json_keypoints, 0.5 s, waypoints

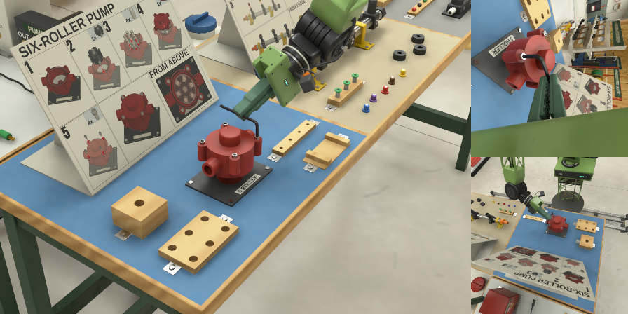R 782 33 117, 27 83 -48, 8 48 88, 4. Camera 179 902 795, 46 -66 -59, -82 -58 1
{"arm": {"points": [749.0, -67.2, 174.7, 780.6, 27.2, 106.5, 782.5, 38.7, 127.7]}}

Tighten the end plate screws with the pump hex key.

{"arm": {"points": [714.1, -68.0, 174.7, 775.9, 10.8, 107.9, 780.8, 19.2, 125.3]}}
